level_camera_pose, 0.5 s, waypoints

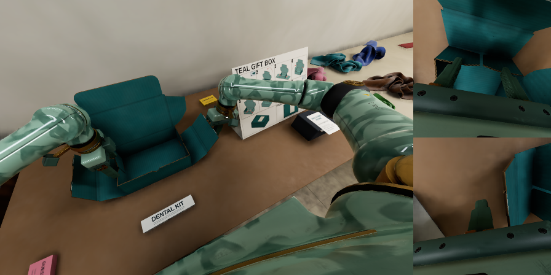R 38 469 389, -21 97 -10, -87 -23 -44, 0. L -316 440 228, 1 100 1, -46 -1 89, 73. Base. Head -25 52. Camera 526, 0 79 62, 100 0 0
R510617347479597490413477456000 L421610307501600501454499589073 B500500500 E500500

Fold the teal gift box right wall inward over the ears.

R494615347479597490413476456024 L421613307502600500455501589075 E501500
